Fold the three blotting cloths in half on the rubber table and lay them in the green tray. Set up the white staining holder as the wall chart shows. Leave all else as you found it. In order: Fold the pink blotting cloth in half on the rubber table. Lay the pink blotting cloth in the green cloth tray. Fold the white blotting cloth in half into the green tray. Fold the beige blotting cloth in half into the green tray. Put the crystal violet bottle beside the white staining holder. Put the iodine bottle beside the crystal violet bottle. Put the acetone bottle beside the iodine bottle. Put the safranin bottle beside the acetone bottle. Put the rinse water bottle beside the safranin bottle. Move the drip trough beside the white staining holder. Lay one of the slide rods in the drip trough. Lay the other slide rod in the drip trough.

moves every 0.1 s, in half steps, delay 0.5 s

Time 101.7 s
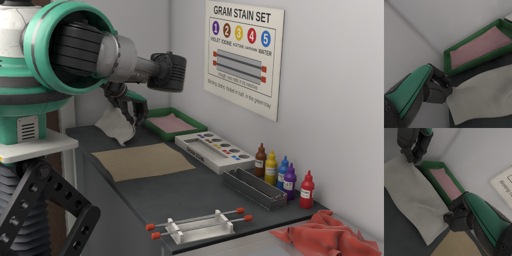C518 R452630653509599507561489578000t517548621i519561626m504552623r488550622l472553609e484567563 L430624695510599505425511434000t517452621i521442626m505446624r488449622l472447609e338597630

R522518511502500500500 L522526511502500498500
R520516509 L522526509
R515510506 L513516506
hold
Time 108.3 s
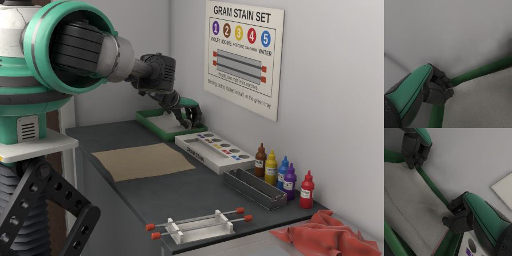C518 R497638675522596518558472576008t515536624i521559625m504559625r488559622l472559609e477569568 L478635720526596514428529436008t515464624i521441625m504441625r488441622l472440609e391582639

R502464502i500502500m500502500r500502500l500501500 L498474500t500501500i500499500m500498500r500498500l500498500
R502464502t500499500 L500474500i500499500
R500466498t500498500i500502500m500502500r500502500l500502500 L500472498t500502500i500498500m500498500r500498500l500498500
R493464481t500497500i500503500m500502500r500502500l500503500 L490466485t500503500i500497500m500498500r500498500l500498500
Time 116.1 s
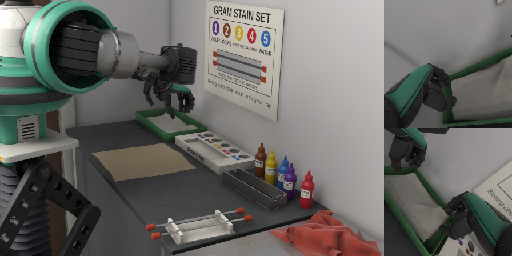C518 R488624667513598517560478577034t515522624i521571625m504571625r487572622l472573609e491561559 L466622710516598515427522436034t515478624i521429625m504428626r488428622l472427609e374593637

R492506443495504505500 L490504443496508503500
R489504439495504505500i500501500m500502500r500501500l500502500 L489504439497508505500t500502500i500499500e470512490
R488506433495504505500t500499500i500501500r500501500 L489506435497508505500i500499500
R488506431494504503500t500498500i500502500m500502500r500502500 L488506433497508505500i500498500m500499500r500499500l500499500
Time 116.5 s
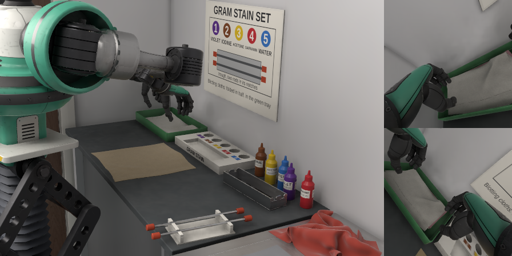C518 R486624659512598516561480576037t515521624i521573625m504573625r487574622l472575609e495561555 L465622702515598513424520438037t515479624i521427625m504427626r488427622l472425609e370596635

R490508431494504503500 L488506431497508505500t500501500
R490508431495504505500i500502500r500502500l501501500 L488504431497508505500t500502500m500498500r500498500l500498500
R490508429495504505500i500501500 L488506429497510505500i500499500
R490506429495504505500t500498500i500501500m500501500l500502500 L488506429495510505500i500499500m500498500r500498500l501498500
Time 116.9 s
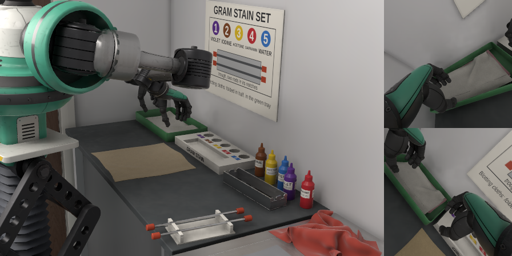C518 R484625646510599513564484575040t515519624i521574625m504575626r487575622l472577609e502561545 L463624689513599510420517442041t515481624i521426625m504425626r487425622l472423609e363600631

R488506429494504503500r500501500 L488506429495510505500i500499500
R488506429494504503500i500502500m500502500r500502500l500502500 L488506431497508505500t500501500i500498500l500499500
R488508429495504505500i500501500 L488506431497508505500r500499500l500499500
R490508431495504505500t500499500i500502500m500502500 L488506433497508505500t500502500i500498500m500499500r500498500
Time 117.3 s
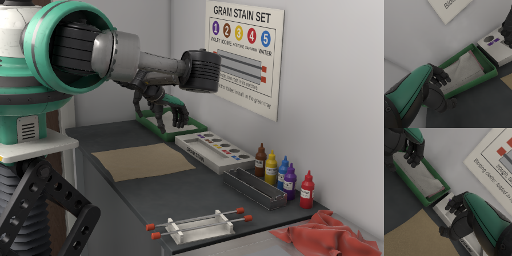C518 R482627631508599509567488574044t515518624i521576625m504576626r487577622l472579609e507561536 L460625674511599508417513446044t515483624i521424625m504424626r487423622l472421609e358603628

R490506435495504505500i500501500 L489506435497508505500l500499500
R491506437t500498500i500502500r500501500l500501500 L489506437497508505500t500502500i500499500m500498500l500498500
R491506441496502503500i500501500 L489504441497508505500
R490506443494504503500t501498500i500501500m500501500r500502500l500502500 L490504445497508505500t500502500i500499500m500498500r500499500
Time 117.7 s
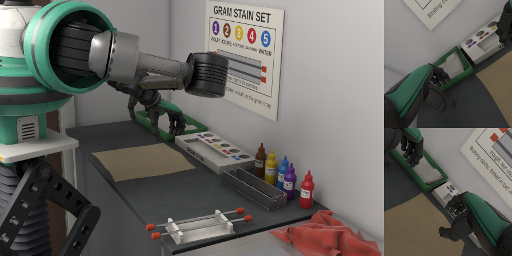C518 R479628616506600506569492572047t515516624i521578625m504578626r487578622l472581610e510561527 L458627660508600505413510452046t515484624i521422625m504422626r487422622l473420609e354605624

R491504449494504503500i500501500 L493504449497506505500
R491506453496502503500t500498500i500502500m500502500r500502500l500502500 L493504453497506505500i500498500r500498500l500499500
R494504458496502503500 L494504458498506502500
R495504464496502503500t500499500i500501500 L493502465498504502500l500499500
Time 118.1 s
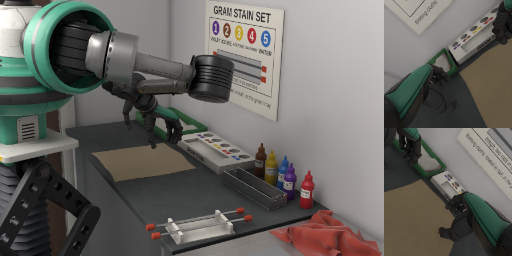C518 R477630602503600504571495570050t514515624i521579625m504579626r487579622l473582610e511561517 L455628646506600503410506457050t515485624i521421625m504421626r487420622l473418609e351607621

R497502478 L495502479
L499500492
hold
hold
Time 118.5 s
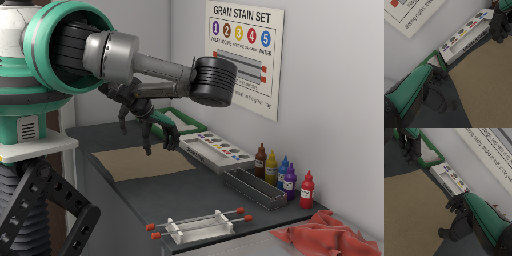C518 R475631592501600501572499569053t515513624i521581625m503581626r487581622l472584610e512561510 L454629636503600501408503461053t514487624i521419625m504419626r487419622l472417609e349608618

hold
R500512500 L500512498
R498524498 L497524496
R498532498 L497532496500502500500
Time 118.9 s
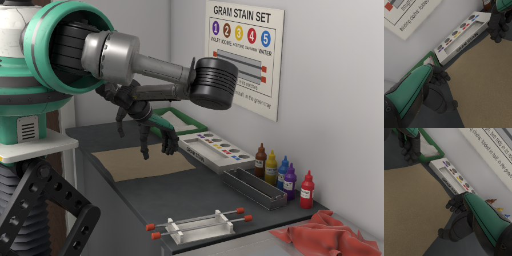C518 R475631588500600500573500568054t515512624i521581625m503581626r487582622l472584610e512561508 L453629632502600500408502462053t515487624i521419625m504419626r487418622l472416609e349608618

R498532498 L498532498
R498532498 L498532498
R498530498 L497530496
R498520498 L497518496
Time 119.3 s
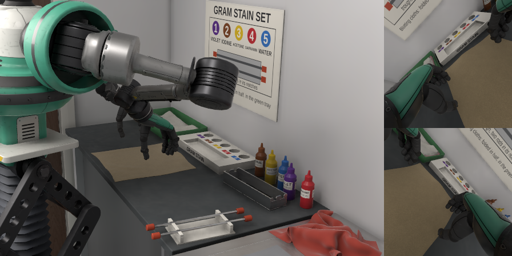C518 R475632588500600500573500568054t515512624i521581625m503581626r487582622l472584610e512562509 L453630632502600500408502462053t514487624i521419625m504419626r487418622l472416609e349608617

hold
hold
hold
R500502500 L500504500
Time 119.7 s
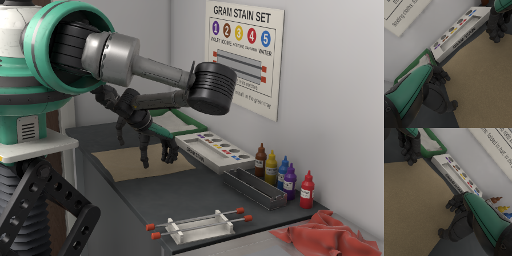C518 R474639587500600499573500568054t515512624i521581625m503581626r487582622l472584610e511565509 L452637631502600500407502463053t514487624i521419625m504419626r487418622l472416609e347609616

R500506500e501496506 L500510500
R500510500e503492510 L500512500
R500510500e504490512 L500510500
L500506500
hold
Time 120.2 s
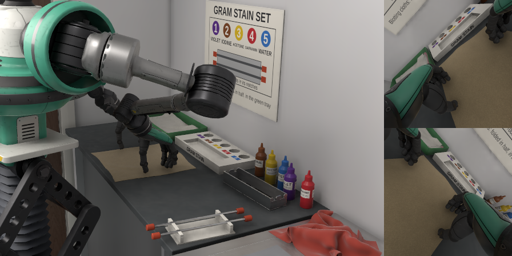C518 R474641587500600500573500569054t515512624i521581625m503581626r487582622l472584610e511566510 L452639631502600500407502463053t514487624i521419625m504419626r487418622l472416609e346609615

Rm501500500 Lt501501500m500499500
hold
hold
L500504500
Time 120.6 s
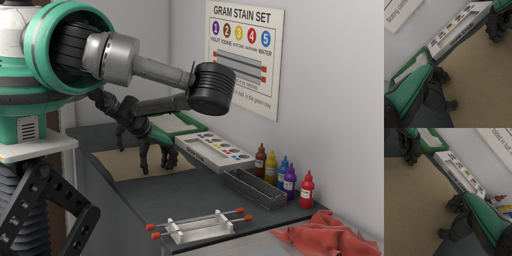C518 R474643587500600500573500569054t515512624i521581625m503581625r487582622l472584610e511564512 L452641631502600500407502463053t514487624i521419625m504419626r487418622l472416609e346609615

Rt500503500i500498500m500498500r500498500l500498500 Lt501498500i500502500m500502500r500502500l500502500
Rt501507500i500497500r500494500l500494500 Lt501494500i500503500r500506500l500506500
Rt501513499i500493500m500496500l500494500 Lt501489499i499505499m500503499r500506500l500506500
Rt501518498i500492499m500495499r500496500 Lt501485498i499506499m500504499r500505500
Rt501518497i500491499m500493499r500496500l500496500 Lt501484498i500507499m500505499r500503500l500503500
R502504500i500493499m500492499r500495500l500495500 Lt502483497i500508499m500506499r500503500l500503500
Rt500504500r500494500l500494500 Lt501491499i500505500m500506500r500504500l500504500
Rt500498501i500498500m500495500r500494500l500495500 Lt500499500r500505500l500505500
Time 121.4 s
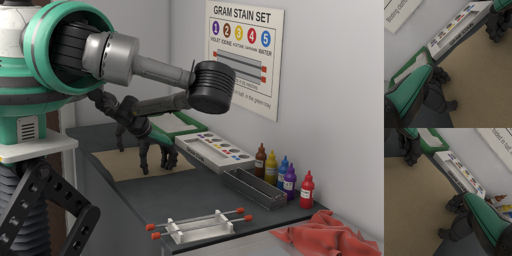C518 R474643587500600500573500569051t515514624i521579625m504581625r487578622l472580610e511564512 L452641631502600500407502463051t515486624i521421625m504419625r487422622l472420609e346609615

Rt499487503i500506502m500499501r500503500l500503500 Lt499503502i500500501r500504500
Rt499488502i500507502 Lt499505501i500499500r500501500l500501500
Rt499489502i500506501 Lt499508502i500497501m500500501r500497500l500497500
Rt500491501i500505500 Lt499510502i500496501m500499501r500495500l500495500
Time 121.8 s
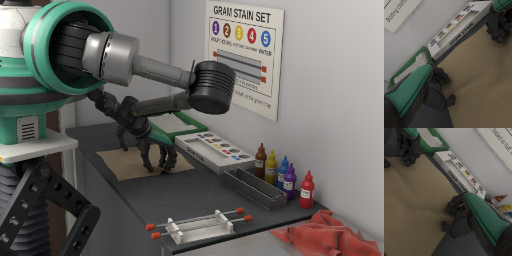C518 R474643588500600500573500569025t516533622i521570624m504575625r487572622l472574610e511564512 L452642631502600500407502463027t516469622i521430624m504425624r487427622l472425609e346609614

Rt500491501 L498504500t500510502i500496501
Rt500491500i500503500 Lt500510501i500496500m500499500
Rt500491500 Lt500510501r500499500
Rt500491500m500499500 Lt500512501i501497500m500498500
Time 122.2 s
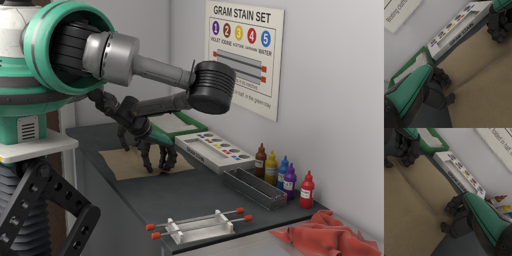C518 R474643588501600500573500569034t515525624i521572626m504575626r487574622l472575610e511564512 L452641631502600500407502463027t516471623i521430625m504427625r487430622l472428609e346609614

Rt500499501i500498500m500497500r500498500l500499500 Lt500506501i500502500m500501500r500502500l500502500
Rt500505500m500498500r500495500l500495500 Lt500498500m500501500r500505500l500505500
Rt501515498i500492499m500496499 Lt500493499i500505499m500502500
Rt502525494i500487497m500492498r500496500 Lt501490498i500505499m500503499r500503500
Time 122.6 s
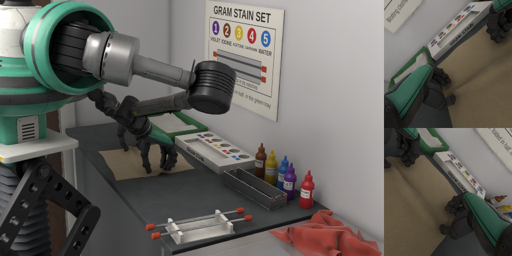C518 R474643588500600500573500569040t515521624i521576626m504575626r487574622l472576610e511564512 L452641631502600500407502463033t515475624i521426625m504427625r487426622l472424609e346609615

Rt502528492i499485497m500490498r500497500l500497500 Lt501489497i500506499m500504499r500502500l500502500
Ri499490498m500490498r500496500l500496500 L500504500t501485496i500507499m500506499r500502500
Rt500504500i500496500r500495500l500495500 Lt501490497r500502500l500502500
Rt499495504i500500501m500495500r500494500l500494500 Lt500496500r500502500l500502500
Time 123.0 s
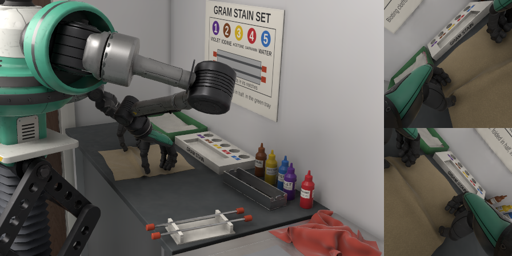C518 R474643588500600500573500569041t515518624i521575626m504574626r487572622l472574610e511564512 L452641631502600500407502463034t515476624i521426625m504427625r487428622l472426609e346609615

Rt499492504i500501501r500495500l500495500 Lt500502502i500501500m500504500r500503500l500503500
Rt499492503r500496500l500495500 Lt499506503i500498501
Rt499494502m500498501r500496500 Lt499506502r500503500l500503500
Rt499486503i501510502m500507502r500509500l501508500 Lt499505502
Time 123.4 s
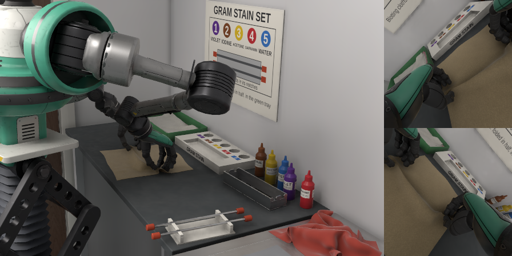C518 R474643587500600500573500569001t517546618i520560623m504565624r487566622l472568610e511564512 L453642631502600500407502463015t516461620i521434624m504429624r487432622l472430609e346609614

Rt499486502i501512502m500509501r500509500l501508500 Lt500504501m500503500r500502500l500502500
Rt500485502i501511502m500510501r500509500l501508500 Lt500504501i500498501
Rt500487501i501509501m500507501l500504499
Rt500490501i500508501
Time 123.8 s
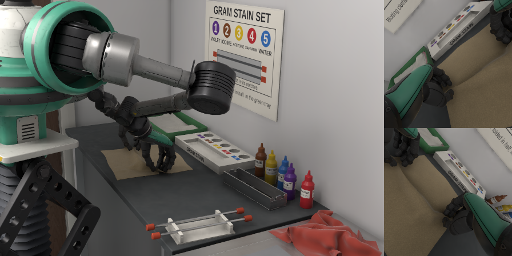C518 R474643587500600500573500569009t516538622i520560624m504563624r487560622l472562610e511564512 L452641631503600500407502463015t516462622i521435624m504430625r487435622l472433609e346609614

Rt500491501 Lm500502500
hold
R500496500 L498496500t500503501
R500484500t500491501i500505500m500503500r500502500l500502500 L498484500l500501500
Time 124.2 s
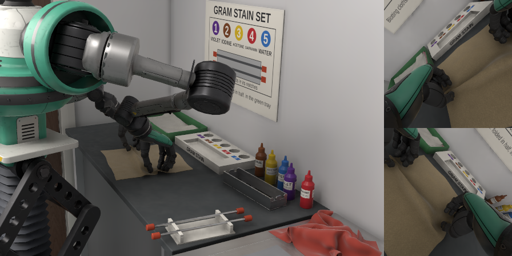C518 R474643587500600500573500569025t515528624i521567625m504570625r487568622l473569610e511564512 L452641631503600500407502463019t515466623i521434625m504431625r487437622l472435609e346609614

R500480500m500502500 L500480502t500503500i500498500m500501500r500499500l500499500
R498486500t500500499i500500499r500504500l500504500 L504486501t500503500i500499500m500501500r500498500l500498500
R498492500t500503500i500498500 L504492501t500508500i500495500m500496500r500491500l500491500
R498494500t500501500i500499500m500502500r500504500l500504500 L504494501t500504500i500501500m500499500r500495500l501495500
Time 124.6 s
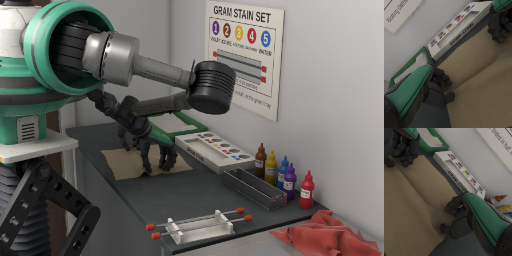C518 R474643587500600500573500569033t515524624i521572626m504572625r487570622l473572609e511564512 L452641631503600500407502463020t515467624i521434625m504431625r487437622l472435609e345609614

R500494500i500501500 L505494503t500507500i500496500m500495500r500492500l501492500
R500494500t500500499i500501500m500501500r500501500 L505494503t500502500i500499500m500499500r500498500l500498500
R500494500t500498500i500503500m500502500r500503500l500503500 L504494501t500506500i500493500m500494500r500494500l500494500
R498494498t500499500i500501500m500501500r500501500l500501500 L504496501t500501500i500499500m500499500r500499500l500499500
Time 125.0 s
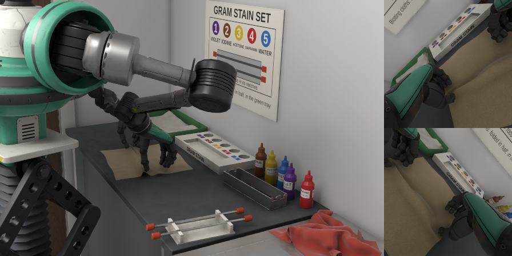C518 R474640587500600500573500568043t515517624i521575625m504574626r487573622l472575609e511563511 L452639631502600500407502463024t515471624i521432625m504433625r487436622l472434609e346609615

R498494498t500496500i500504500m500504500r500504500l500504500 L504496501t500506500i500495500m500494500r500495500l500494500
R500494500t500499500i500501500m500501500r500501500l500501500 L502494502t500501500i500499500m500499500r500499500l500499500
R500494500t500495500i500505500m500505500r500505500l500505500 L502494502t500506500i500494500m500495500r500494500l500495500
R500494500t500499500i500501500m500501500r500501500l500501500 L504494501t500501500i500499500m500499500r500499500l500500499
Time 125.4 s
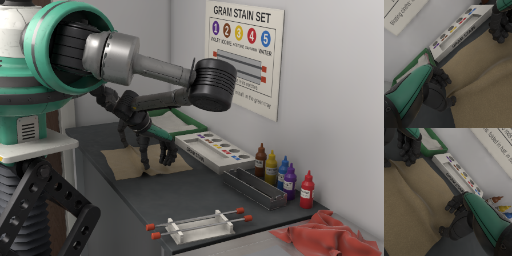C518 R474639587500600500573500568043t515518624i521576625m504576626r487576622l472578609e512563511 L453637632502600500407502463034t515478624i521429625m504429625r487428622l472426610e348609616

R498494498t500495500i500505500m500505500r500505500l500505500 L504494501t500506500i500495500m500495500r500495500l500495499
R498494498 L504494501t500504500l500496500
hold
R500498500
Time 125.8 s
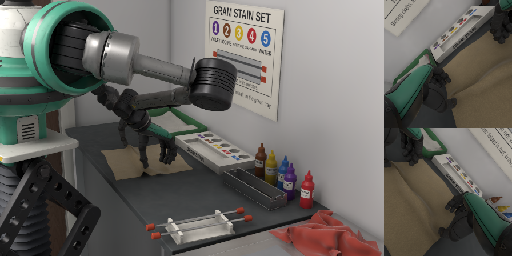C518 R474638587500600500573500568049t515515624i521579625m504579626r487579622l472581609e512562511 L454636632502600500407502463043t515482624i521424625m504424625r487424622l472422610e348609616

hold
hold
R498504500t500499500i500501500m500501500r500501500l500501500 L500502500t500498500i500501500r500502500l500502500
R496506503t500498500i500502500m500502500r500502500 L500504500t501493500i500503500m500501500r500503500l500504500
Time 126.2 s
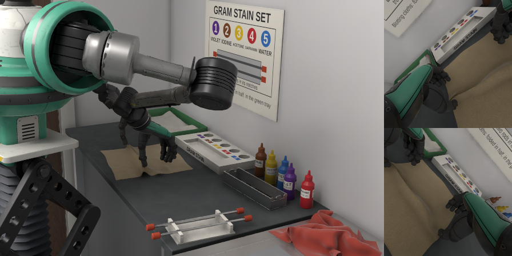C518 R474637587500600500573500568057t515511624i521583625m504583626r487584622l472586609e512562511 L455635632502600500407502463052t515487624i521420626m504420625r487419622l472417609e349609616

R494508503 L502506498t500497500i500502500m500502500r500502500l500501500
R494508503 L502508498t500496500i500502500r500504500l500503500
R494508503 L500508500t501488498i500507499m500504499
R494508503 L500506500t500499500i500503500m500504500
R496510501 L500508500t500494500i500504500
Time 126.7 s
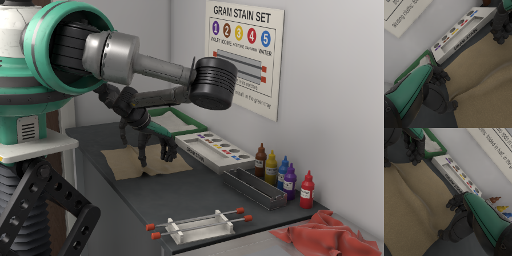C518 R473637587500600500573500568061t515509624i521585625m504585626r487585622l472588609e512562511 L455636632502600500407502463051t515485624i521420625m504419625r487420622l472418610e350609616

R498512500 L500512500t499506501i500499501
R500514500 L500514500i500499500
R500514500 L500514500
R500512500 L500510500t500502500
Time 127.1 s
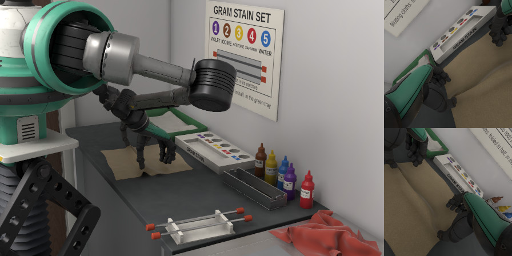C518 R472639588500600500573500568063t515508624i521586625m504586626r487586622l472588609e511563513 L455637632502600500407502463037t516477623i521426625m504423625r487424622l472421610e349609616

R500508500 L500508500
R500506500 L500506500
R500506500e501496506 L500506500
Rm500501500e501494506
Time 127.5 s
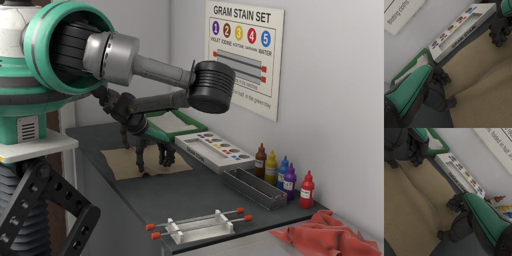C518 R472642588500600499573500568063t515508624i521586625m504586626r487586622l472588609e511565513 L455640632502600500407502463042t515482624i521425625m504424625r487424622l472421610e349610615

Rt501499500
hold
Lt501500500
Rm501501500
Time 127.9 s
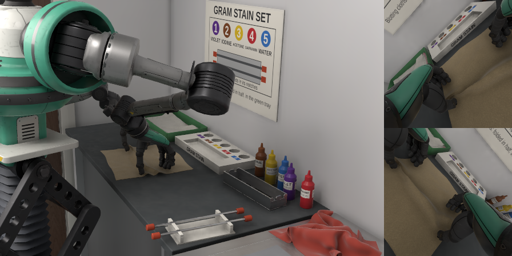C518 R472643588500600500573500569063t514508624i521586625m504586625r487586622l472588609e511565514 L455641632502600500407502463043t515482624i521424625m504424625r487424622l472421610e349610615

L500506500
Rt501502500i500497500m501498500r500497500l500498500 L498506500t501498500i500502500m500502500r500502500l500501500
R500506498t501507500m500498500r500494500l500495500 Lt501494500i500503500m500501500r500506500l500506500
R497506496t501516499i500492500m500496500l500495500 L496506499t501486498i500507499m500503499l500506500
Rt502529496i499487499m500492499e501498504 L496506499t502476495i500511498m500506499l500505500
R497506496t504537492i499481498m500488499r500497500l500497500 L496506501t503468490i499515496m500509498r500503500l500503500
R499506496t504533490i499481496m500487498r500494500l500494500 L498504500t503475491i499513497m500509498r500504500l500504500
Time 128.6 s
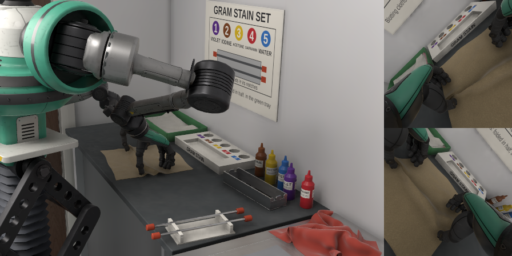C518 R472643588500600500573500568063t514508624i521585625m504586625r487586622l472587609e511564514 L455641632502600500407502463043t515482624i521425625m504425625r487424622l472421610e349609615

R497504492t502516495i500483497m500489499r500490500l500490500e501496504 L496504499t501489497m500509499r500506500l500506500
R495504491t498477507i501503501m500500501r500496500l500496500e501494506 L493502497t500500502i500504500r500506500l500506500
Rt497476509i501507503m500501502r500498500l500498500e501494506 L492502497t500502502m500505500r500505500l500505500
R493502495m500499502r500499500l500499500 Lt499503502i500503500m500505500r500504500l500505500
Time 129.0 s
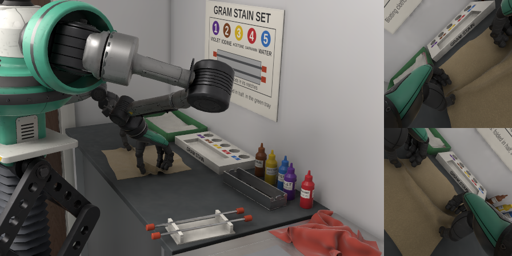C518 R471643588500600500573500569029t516533621i521576625m504578624r487580622l472582609e511564515 L455642632502600500407502463012t516460620i521437623m504429624r487430622l472428610e348610615

R495504495t499491502i500504501m500497501 L496502499t499506503i500500501r500504500l500504500
Rt499492501 Lt499508503i500499501m500502500l500503500
Rt499492501i500501500m500496500 L496504499t499508503m500502500r500503500l500502500
Rt499492501m500495500 Lt499508503i501498501l500502500
